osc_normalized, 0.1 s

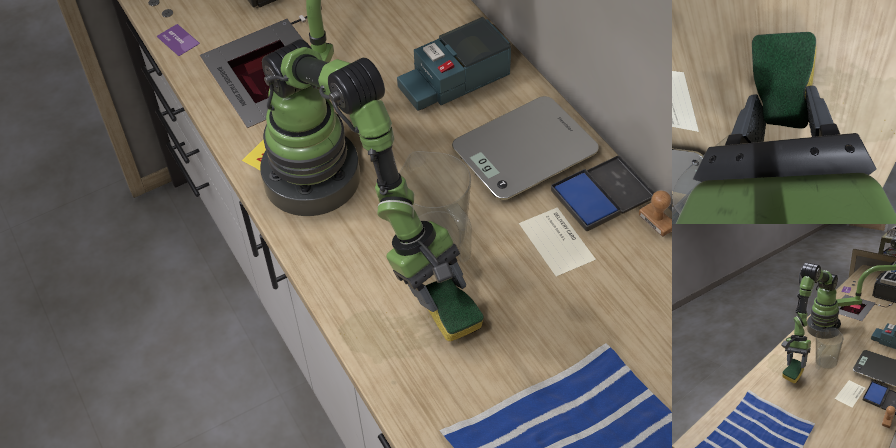R 305 -228 67, 42 -17 -89, -57 -82 -11, 50. Camera 606 -1211 1542, -27 57 -78, 95 31 -10

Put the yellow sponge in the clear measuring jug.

[0.004, 0.012, 0.025, -0.003, 0.006, 0.007, -0.05]
